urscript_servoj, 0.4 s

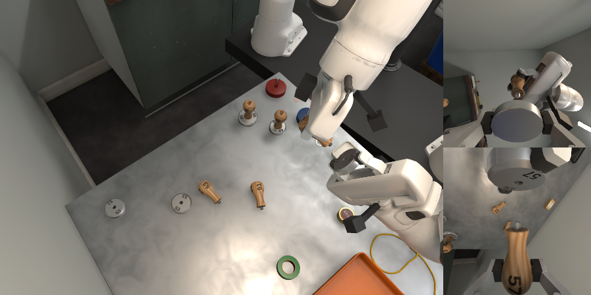R joints 2 -2 45 123 -30 43 -47, 491 50 301, 49 -1 -87, 80 41 45, 33. L joints -4 8 6 152 112 109 110, 471 143 255, 20 -88 44, -9 43 90, 57. Camera 823 163 796, -33 -34 -88, -71 70 0
servoj([0.0411, -0.0417, 0.7815, 2.1385, -0.5196, 0.7451, -0.8250]) # right
rq_move(149) # right
servoj([-0.0756, 0.1457, 0.0967, 2.6592, 1.9464, 1.9057, 1.9261]) # left
rq_move(74) # left

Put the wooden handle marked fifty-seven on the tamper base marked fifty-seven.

servoj([0.0659, 0.0420, 0.8072, 2.0901, -0.6162, 0.7765, -0.7256]) # right
rq_move(255) # right
servoj([-0.0749, 0.1436, 0.0975, 2.6601, 1.9480, 1.9051, 1.9269]) # left
rq_move(106) # left
